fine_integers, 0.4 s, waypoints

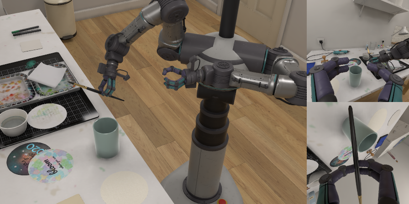R 306 -326 159, 75 -1 -66, 46 73 51, 3, tips 0 -9 83, 8 5 84, -8 6 84. L 316 -136 281, 39 -92 0, -92 -39 0, 27, tips 0 20 84, 8 -19 85, -8 -19 85. Camera 1152 76 881, -75 -21 -62, -29 96 2
30637,-32648,15935,8658,21574,3787,315,0,-904,8306,760,528,8443,-760,554,8444,31608,-13556,28057,14924,-9963,14999,2746,0,1993,8380,760,-1882,8453,-760,-1882,8453

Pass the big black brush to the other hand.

31848,-29815,18393,3618,20022,4666,0,0,-264,7942,760,-66,8053,-760,-92,8064,32148,-14867,28061,14926,-9959,15002,2757,0,1988,8382,760,-1905,8432,-760,-1905,8432
